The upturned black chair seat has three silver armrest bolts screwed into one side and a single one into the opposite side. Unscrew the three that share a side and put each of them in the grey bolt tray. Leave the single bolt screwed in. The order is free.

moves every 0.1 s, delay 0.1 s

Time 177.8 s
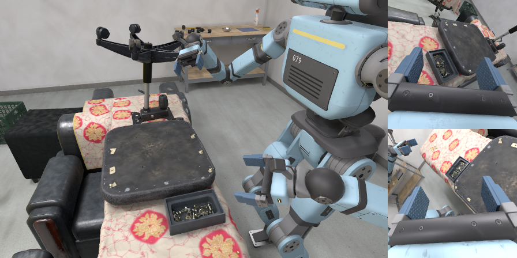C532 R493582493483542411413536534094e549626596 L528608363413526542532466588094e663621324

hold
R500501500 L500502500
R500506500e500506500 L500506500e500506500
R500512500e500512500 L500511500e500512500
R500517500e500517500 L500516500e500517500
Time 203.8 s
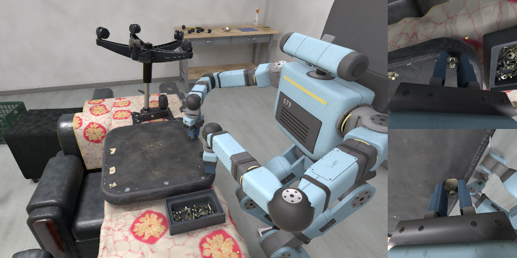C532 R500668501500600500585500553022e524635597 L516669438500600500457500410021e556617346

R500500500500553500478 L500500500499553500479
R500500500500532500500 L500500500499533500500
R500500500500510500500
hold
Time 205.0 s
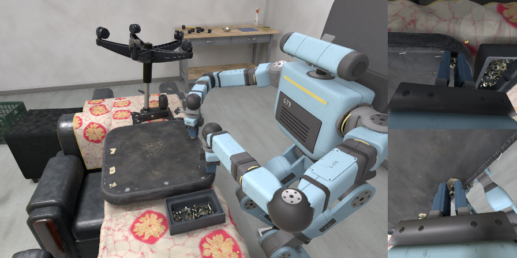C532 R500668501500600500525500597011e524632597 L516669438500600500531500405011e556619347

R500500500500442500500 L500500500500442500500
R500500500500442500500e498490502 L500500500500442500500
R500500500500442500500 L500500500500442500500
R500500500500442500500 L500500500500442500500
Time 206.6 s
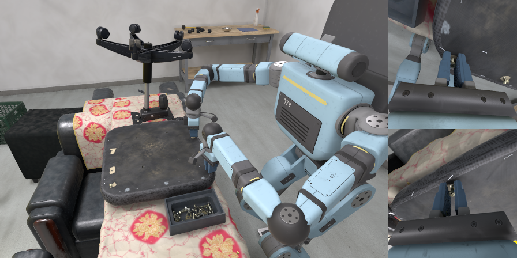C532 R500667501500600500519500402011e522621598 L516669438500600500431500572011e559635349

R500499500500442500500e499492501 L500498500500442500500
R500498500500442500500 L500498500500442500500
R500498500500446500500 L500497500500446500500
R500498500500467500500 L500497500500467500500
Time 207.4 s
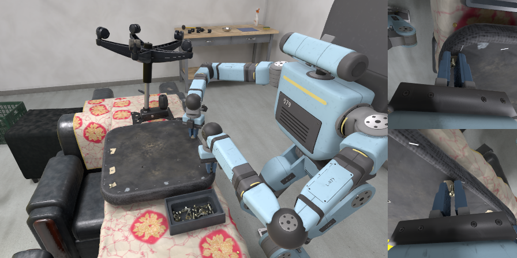C532 R500667501501600500592500460011e521618598 L516669438500600500401500484011e560641350

R500500500500511501500 L500500501500511500500
R500501500500529500500 L500500501500530500500
R500502500500548500500 L500501500500548500500
R500501500500556500500e500502499 L500501499500555500500
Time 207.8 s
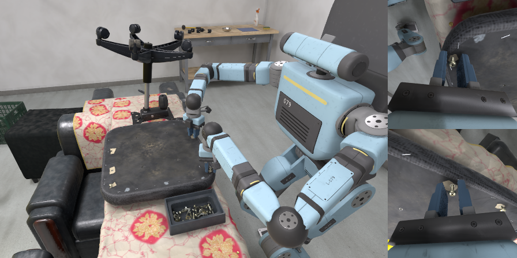C532 R500667501500600500566500425021e522620598 L516669439500600500404500528021e559638350

R500500500500557500500 L500500499500557500500
R500499500500557500500 L501499500500557500500
R500500500500556500500 L500500501500557500500
R500501500500556500500 L500500500500557500500
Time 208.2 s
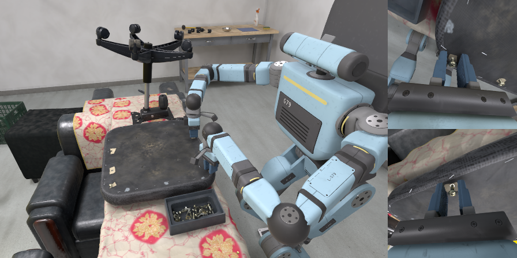C532 R500667501500600500484500401021e522622598 L516669439500600500461500592021e558633348

R500500500500557500500 L500500500500557499500
R500499500500557500500 L500500500500557499500
R500500500500557500500e501503501 L500500500501557500500
R500501500500557500500 L500500500501557500500
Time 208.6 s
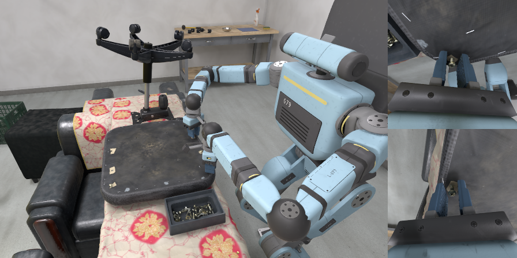C532 R500667501500600500413500450021e522624598 L516669439500600500547500588021e557628347

R501500500500557500500 L500500500500557500500
R500500500500557500500 L500500500500556500500
R500500500500557500500 L500500500500557500500
R500500500500557500500 L500500499500557500500
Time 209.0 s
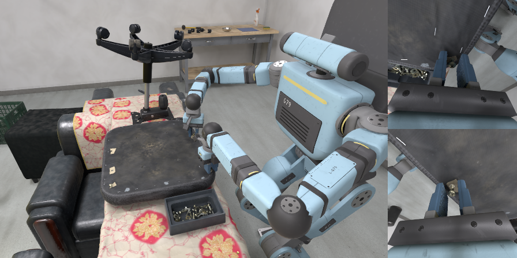C532 R500668501500600500407500536021e523627598 L516669439500600500598500520021e557624347

R500500500500557500500e501504500 L500500499500557500500
R500500500500557500500 L500499500500557500500
R500500500500557500500 L500500500500557500500
R500500500500556500500 L500500500500557500500
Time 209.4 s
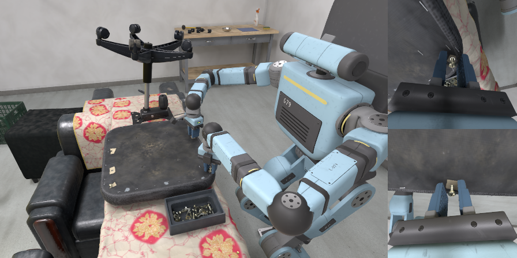C532 R500667501500600500469501595021e524630598 L516669439500600500577500437021e556621347

R500500500501557500500 L500499500500557500500
R500500499501557500500 L500500500500557499500
R500500500500557500500e501505499 L500501500500557499500
R500500500500557500500 L500500500500556500500
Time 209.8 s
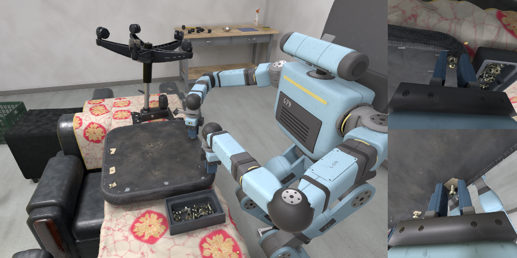C532 R500667501500600500554500584021e524633597 L516669438500600500500500400021e556618347

R500500500500557500500 L500499500500557500500
R500500500500557500500 L500500500500557500500
R500500500500553500479 L500500500500553500479
R500501500500532500500 L500500500500532500500
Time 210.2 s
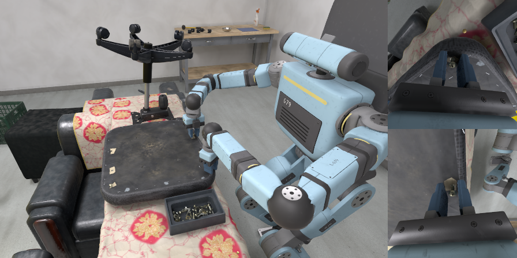C532 R500667501500600500599500514021e525637596 L516669438500600500424500435021e555616347

R500500500500510500500 L500500500500511500500
hold
R500500500500500500500
hold
R500500500500496500500 L500500500500495500500
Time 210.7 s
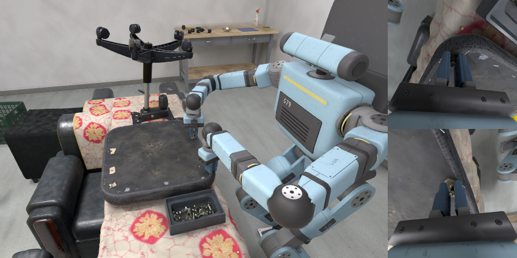C532 R500667501500600500600500505012e525637596 L516669438500600500418500443012e555615347

R500500500500475500500 L500500500500475500500
R500500500500453500500e497489501 L500500500500453500500
R500500500500444500500 L500500500500444500500
R500500500500443500500 L500499500500443500500
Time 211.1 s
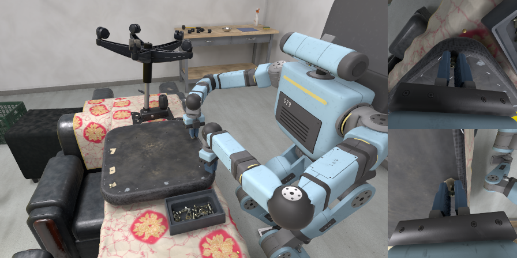C532 R500667501500600500586500551012e524634597 L516669438500600500455500411012e556617346

R500500500500443500500 L500500500500442500500e500503501
R500500500500442500500 L500500500500442500500
R500500500500442500500 L500500500500442500500
R500500500500442500500 L500500500500442500500
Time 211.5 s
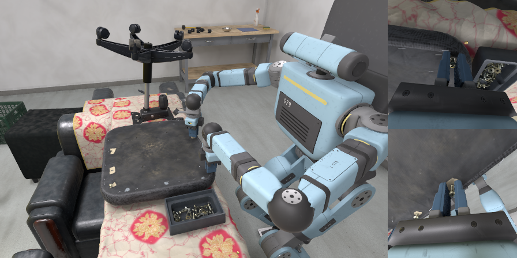C532 R500667501500600500514500599012e524631597 L516669438500600500542500409012e556620346

R500500500500442500500 L500500500500443500500
R500500500500442500500 L500499500500443500500
R500500500500443500500e498490502 L500499500500442500500
R500500500500443500500 L500499500500442500500
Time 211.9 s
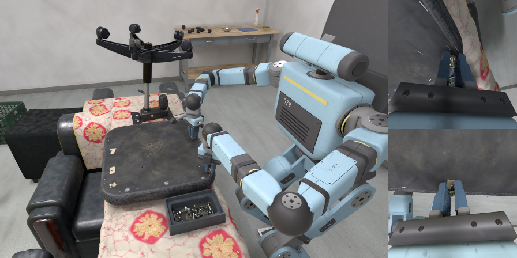C532 R500667501500600500431500572012e523627598 L516669438500600500597500476012e556623347

R500500500500442500500 L500499500500442500500
R500500500500442500500 L500500500500442500500
R500500500499442500500 L500500500500442500500
R500500500499443500500 L500499500500443500500e501505501
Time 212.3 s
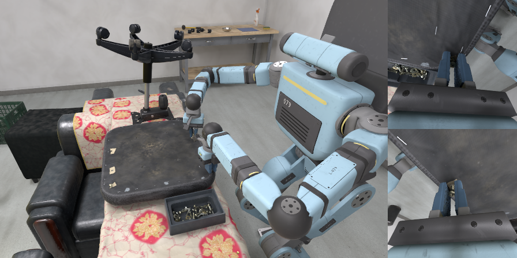C532 R500667501500600500400500491012e522625598 L516669438500600500579500561012e557627347

R500500500500443500500 L500499501500443500500
R500500500500442500500 L500499500500442500500
R500500500500442500500 L500499500500442500500
R500499500500443500500 L500499500500443500500
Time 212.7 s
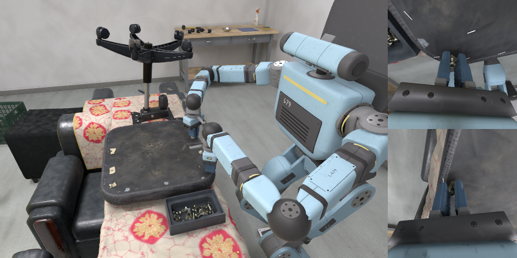C532 R500667501500600500445500417012e522623598 L516669438500600500502500600012e558631348

R500499500500443500500e499492502 L500499500500443500500
R500499500500442500500 L500498500500442500500
R500498500500442500500 L500498500500442500500
R500498500500442500500 L500498500500443500500
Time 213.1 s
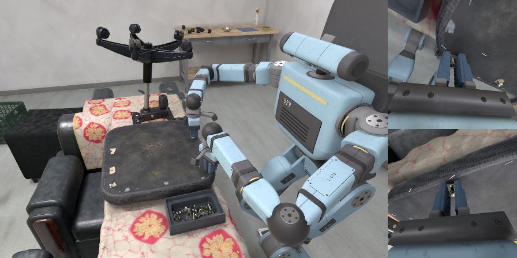C532 R500667501501600500531500405012e522620598 L516669438500600500423500564012e559636349

R500498500500442500500 L500498500500443500500
R500498500500447500500 L500497500500446501500
R500498500499467500500 L500497500500467501500
L500497501500489500500
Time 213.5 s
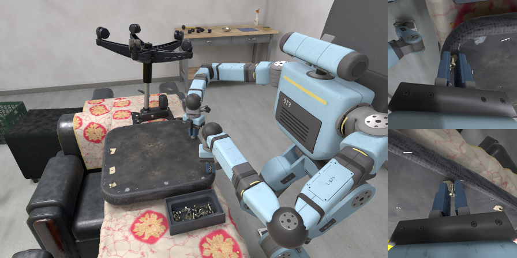C532 R500667501501600500590500457012e522619598 L516668438500600500401500488012e560641350

hold
R500498500
R500498500500501501510 L500498500500501500510
R500499500500504501500 L500499500500505500500
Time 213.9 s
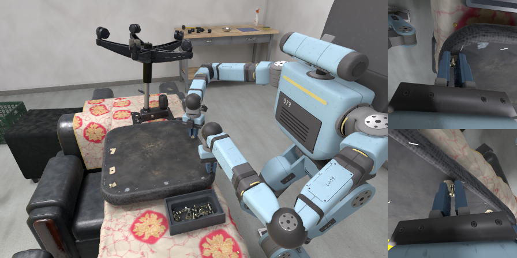C532 R500667501500600500592500460012e522619598 L516668438500600500401500484012e560641350

R500500500500510500500e499496499 L500499500500511500500
R500501500500529499500 L500500500500530500500
R500501500500548500500 L500502500500548500500
R500501500500556500500 L500501500500555500500
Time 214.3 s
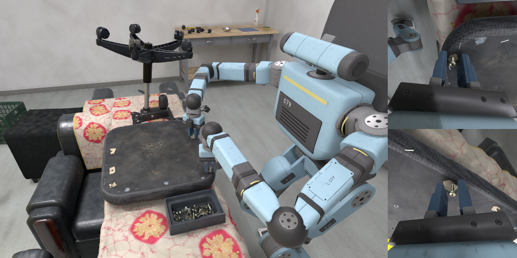C532 R500667501500600500574500432022e522619598 L516668438500600500402500518022e559638350

R500500500500557500500 L501500500500557500500
R500500500500557500500 L501500500500557500500
R501500500500557500500 L500500500500557500500
R501500500500557500500 L500500501500557499500
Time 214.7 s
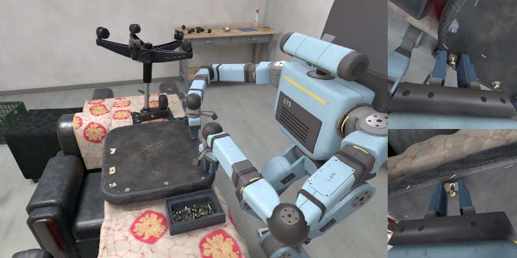C532 R500667501500600500494500400022e522622598 L516668438500600500451500587022e558633348

R500500500500557500500e500502499 L500500500500557499500
R499500500500556500500 L500500500501557500500
R500500500500556500500 L500499500501557500500
R500500500500557500500 L500499500500557500500
